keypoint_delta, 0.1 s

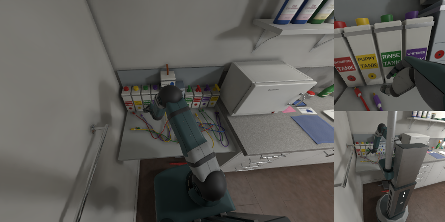R -189 741 650, -71 67 23, 29 -3 96, 13, tips 15 27 125, 15 66 126, 6 43 74. Base. Head -10 49. Camera 1661, 0 76 65, 100 0 0

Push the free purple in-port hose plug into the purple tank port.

R497502499499501494502500504t500496500i500504500m500500500 E499500
